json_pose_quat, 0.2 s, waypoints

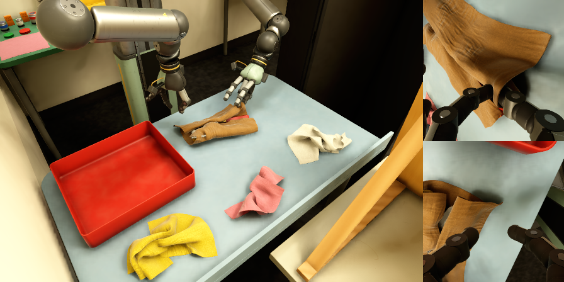R 265 -78 101, 0 0 -100, -93 -36 0, 31, tips 0 -25 145, 23 101 131, 0 23 147, -23 102 130. L 342 151 55, 18 -64 -74, -20 72 -67, 0, tips 0 10 146, 23 -78 145, 0 -6 148, -23 -78 145. Base. Camera 974 -440 714, -58 41 -70, 60 80 -2
{"right": {"position": [0.265, -0.078, 0.101], "rotation": [0.000, 0.824, -0.566, 0.000], "gripper": 0.031, "thumb": [0.000, -0.025, 0.145], "index": [0.023, 0.101, 0.131], "middle": [0.000, 0.023, 0.147], "ring": [-0.023, 0.102, 0.130]}, "left": {"position": [0.342, 0.151, 0.055], "rotation": [0.047, -0.126, 0.925, -0.355], "gripper": 0.000, "thumb": [0.000, 0.010, 0.146], "index": [0.023, -0.078, 0.145], "middle": [0.000, -0.006, 0.148], "ring": [-0.023, -0.078, 0.145]}, "base": [0.000, 0.000, 0.000]}

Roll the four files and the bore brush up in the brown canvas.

{"right": {"position": [0.271, -0.079, 0.107], "rotation": [-0.003, 0.799, -0.602, -0.002], "index": [0.023, 0.104, 0.128], "middle": [0.000, 0.024, 0.147], "ring": [-0.023, 0.103, 0.129]}, "left": {"position": [0.344, 0.154, 0.054], "rotation": [0.046, -0.122, 0.927, -0.351], "thumb": [0.000, -0.014, 0.133], "middle": [0.000, 0.029, 0.125]}}
